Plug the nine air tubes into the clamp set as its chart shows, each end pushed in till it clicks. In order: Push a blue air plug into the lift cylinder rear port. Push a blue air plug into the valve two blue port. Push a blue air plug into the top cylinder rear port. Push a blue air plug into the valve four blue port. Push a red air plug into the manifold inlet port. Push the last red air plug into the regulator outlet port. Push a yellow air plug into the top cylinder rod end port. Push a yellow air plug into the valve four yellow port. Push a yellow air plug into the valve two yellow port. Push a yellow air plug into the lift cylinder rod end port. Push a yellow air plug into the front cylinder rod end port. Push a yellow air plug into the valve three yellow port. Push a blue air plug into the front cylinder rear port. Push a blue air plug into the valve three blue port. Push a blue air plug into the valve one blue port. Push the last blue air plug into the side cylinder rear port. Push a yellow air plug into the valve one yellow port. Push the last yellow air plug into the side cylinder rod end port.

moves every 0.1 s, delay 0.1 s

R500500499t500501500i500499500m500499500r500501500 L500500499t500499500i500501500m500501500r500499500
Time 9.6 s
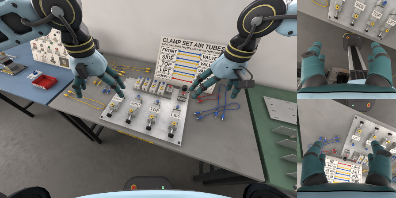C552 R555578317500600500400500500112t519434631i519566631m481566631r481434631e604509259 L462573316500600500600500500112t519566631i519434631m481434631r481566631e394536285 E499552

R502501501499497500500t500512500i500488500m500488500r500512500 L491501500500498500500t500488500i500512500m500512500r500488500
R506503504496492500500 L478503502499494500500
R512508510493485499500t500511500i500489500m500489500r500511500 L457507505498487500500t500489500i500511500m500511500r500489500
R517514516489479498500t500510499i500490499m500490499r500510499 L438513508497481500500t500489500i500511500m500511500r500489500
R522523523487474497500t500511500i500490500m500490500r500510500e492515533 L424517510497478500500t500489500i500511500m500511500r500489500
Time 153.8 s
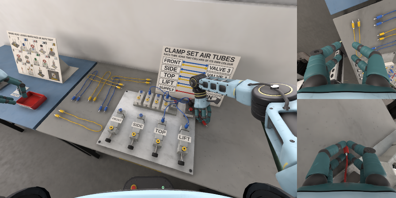C552 R578648326523575438427471438000t519493631i519507632m481508631r481490631e587569297 L362597330512599492557500582025t519520631i519480631m481480631r481520631e375552260 E499552

Rt500506499i500493499m500495500r500505500
R501499499m500494500r500506500
R501495499t500506499m500494499r500506499
R501490499t500504498i500493497m500495498r500505498
R501482499t500509496i500486494m500488494r500512495
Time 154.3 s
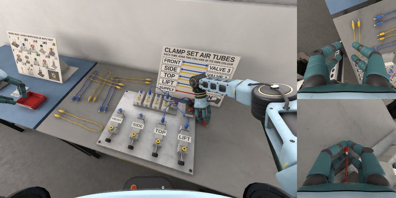C552 R578647326523575438427471438000t519495633i519507633m481506633r481493633e587569297 L362597330512599492557500582025t519520631i519480631m481480631r481520631e375552260 E499552

R501477499t500514493i500479489m500481490r500518490
R501480499t500517491i500474485m500477486r500523487
Ri500475486m500477487
hold
hold
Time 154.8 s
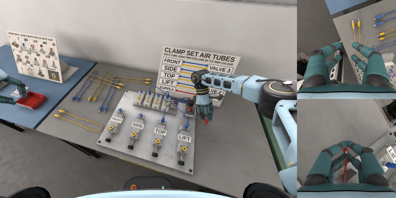C552 R578640326523575438427471438000t519496632i519506633m481505632r481494632e590565296 L362597330512599492557500582025t519520631i519480631m481480631r481520631e375552260 E499552

hold
hold
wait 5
R501508498
R501516498
R501520498
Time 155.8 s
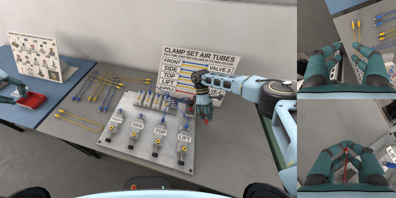C552 R578641326523575438427471438000t519496632i519506633m481505632r481494632e590565296 L362597330512599492557500582025t519520631i519480631m481480631r481520631e375552260 E499552

R501519499t500515492m500478487r500522488
R501512499t500509494i500483490m500486491r500514491
Rt500496498i500499496m500501497r500500497
Rt500488499i500510498m500511499r500490499
Rt500488500i500511499m500512500r500489500
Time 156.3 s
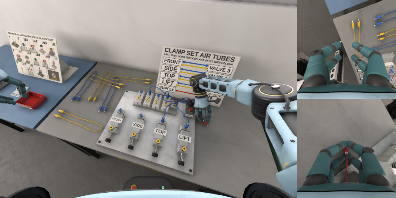C552 R578647326523575438427471438000t519492630i519507631m481507631r481492631e588569297 L362597330512599492557500582025t519520631i519480631m481480631r481520631e375552260 E499552

hold
hold
Rt500499500m500502500
hold
hold
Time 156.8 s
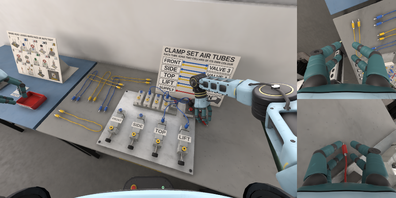C552 R578647326523575438427471438018t519483631i519517631m481517631r481483631e588569297 L362597330512599492557500582025t519520631i519480631m481480631r481520631e375552260 E499552

R502499498502495500500
R503498498505490499500
R503497498506487499500
R503497498506488499500
R502498498504492500500
hold
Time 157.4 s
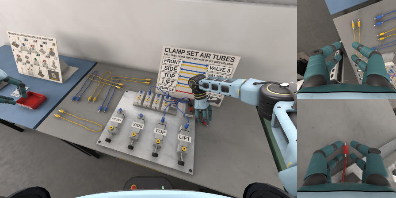C552 R579647326531578445435476428018t519483631i519517631m481517631r481483631e591566296 L362597330512599492557500582025t519520631i519480631m481480631r481520631e375552260 E499552

hold
hold
Rt500505500i500495500m500494500r500506500
hold
Rt500505500i500495500
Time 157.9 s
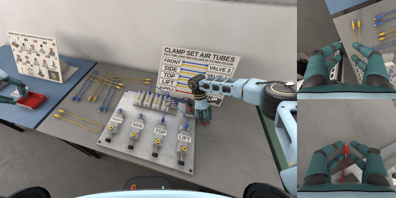C552 R579647326533579448437477426014t519485631i519515631m481515631r481485631e592565296 L362597330512599492557500582025t519520631i519480631m481480631r481520631e375552260 E499552

Rt500505500i500494500m500494500r500506500
Rt500505500i500495500m500494500r500506500
Rt500505500i500495500m500494500r500506500
Rt500505500i500494500m500494500
Rt500505500i500494500m500493499r500501499
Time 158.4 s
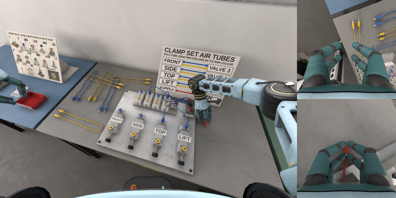C552 R579647326533579448437477426000t519492631i519508631m481509632r481491632e592565296 L362597330512599492557500582025t519520631i519480631m481480631r481520631e375552260 E499552

Rt500505500i500494500m500492499
Rt500506499i500493499m500492498
Rt500505497i500492496m500491496r500511496
Rt500510495i500484492m500485492r500519493
Rt500514492i500478487m500478487r500526488
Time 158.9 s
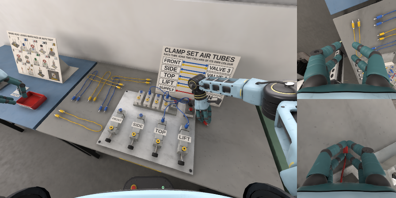C552 R579647326533579448437477426000t519495632i519506633m481506633r481489632e592565296 L362597330512599492557500582025t519520631i519480631m481480631r481520631e375552260 E499552

Rt500515492i500477487m500476486r500526487
Rr500526487
Rt500514493
hold
hold
hold
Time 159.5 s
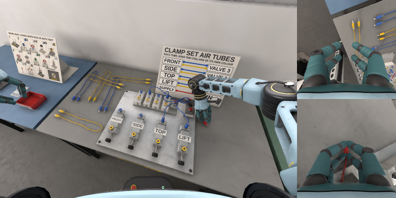C552 R579647326533579448437477426000t519495631i519506632m481506633r481490633e592565296 L362597330512599492557500582025t519520631i519480631m481480631r481520631e375552260 E499552

hold
hold
hold
hold
hold
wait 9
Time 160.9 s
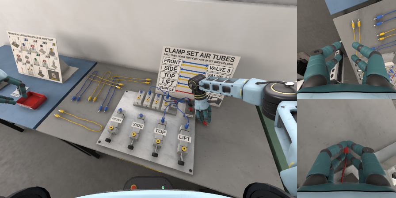C552 R579647326533579448437477426000t519495631i519506632m481506633r481490633e592565296 L362597330512599492557500582025t519520631i519480631m481480631r481520631e375552260 E499552

hold
hold
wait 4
R501492499
R501481499
R501462500
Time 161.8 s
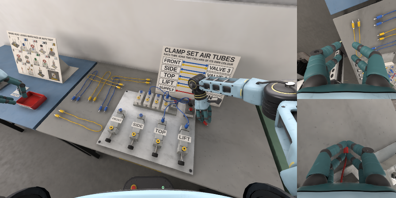C552 R580645326533579448437477426000t519495631i519506632m481507633r481490633e593564295 L362597330512599492557500582025t519520631i519480631m481480631r481520631e375552260 E499552

R499446501
R496437502503502503500e515467493
R492436503507504506500
R488445505512507510500
R485456506517508513500
